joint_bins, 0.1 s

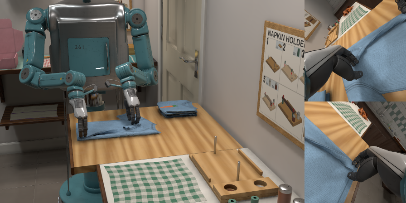R joints 42 7 -52 84 9 -77 45, 527 -21 27, -5 -1 -100, 99 13 -5, 29, tips 15 25 124, 21 69 125, 4 68 125. L joints 8 12 -24 119 -13 -93 44, 419 185 27, -4 -2 -100, -93 -36 5, 28, tips 15 -25 124, 21 -68 125, 4 -69 125. Torso joints 346. Base. Camera 2045 106 684, -94 10 -33, 11 99 -1

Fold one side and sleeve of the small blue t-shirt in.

129 127 128 125 128 129 127 76 128 128 128 128 128 128 128 128 128 127 128 128 129 127 128 128 76 128 128 128 128 128 128 128 128 128 128 128 128 128
